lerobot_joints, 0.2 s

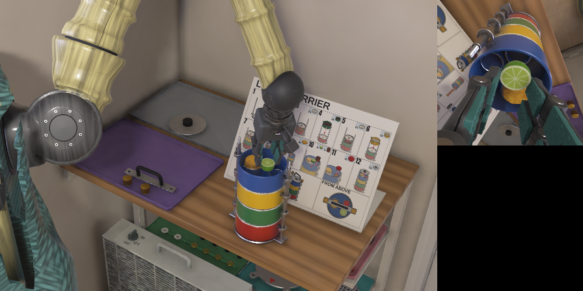R joints 151 25 -78 136 -97 44 27, 228 -661 1122, 34 -2 -94, 4 100 -1, 32. Torso joints 815. Base. Camera -882 -269 1985, 79 -20 -59, -23 -97 2
{"j1.pos": 150.7, "j2.pos": 24.8, "j3.pos": -78.3, "j4.pos": 136.3, "j5.pos": -97.0, "j6.pos": 43.7, "j7.pos": 27.4, "grip.pos": 29, "t1.pos": 814.8, "forward.pos": 0.0, "left.pos": 0.0, "turn_left.pos": 0.0}

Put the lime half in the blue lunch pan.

{"j1.pos": 150.4, "j2.pos": 26.8, "j3.pos": -77.1, "j4.pos": 136.1, "j5.pos": -94.5, "j6.pos": 42.7, "j7.pos": 24.9, "grip.pos": 27, "t1.pos": 814.7, "forward.pos": 0.1, "left.pos": 0.0, "turn_left.pos": 0.0}
